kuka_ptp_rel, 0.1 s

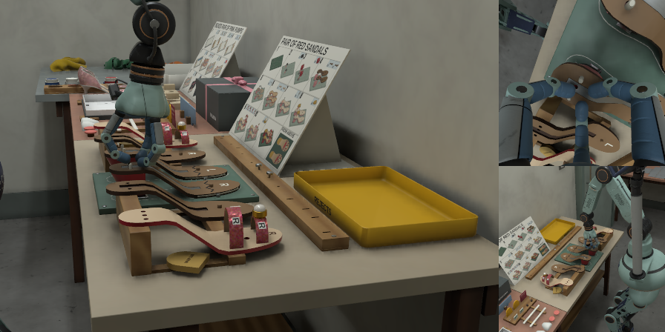R joints 6 25 130 -1 26 -6, 308 -42 74, -16 0 -99, 99 0 -16, 20, tips 0 -18 133, 15 9 132, -16 9 133. Torso joints 280. Base. Camera 191 -1159 377, 27 92 -27, 96 -28 1

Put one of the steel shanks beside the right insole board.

PTP_REL {A1 0.05, A2 0.59, A3 -0.28, A4 0.00, A5 -0.29, A6 -0.05}
GRIP(19.5)
